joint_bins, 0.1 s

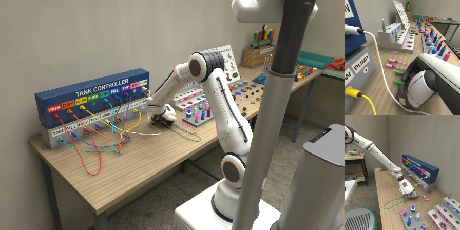R joints 5 34 102 -88 40 148, 752 -183 -2, 52 0 -86, 1 -100 0, 0, tips 25 51 154, 26 80 156, 9 62 103, -14 57 91, -30 56 83. Torso joints 474. Base. Camera -294 652 746, 66 -60 -46, -65 -76 6

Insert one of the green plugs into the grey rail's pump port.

128 127 127 131 128 123 0 128 128 128 128 128 128 128 128 127 128 128 126 128 129 127 128 128 128 128
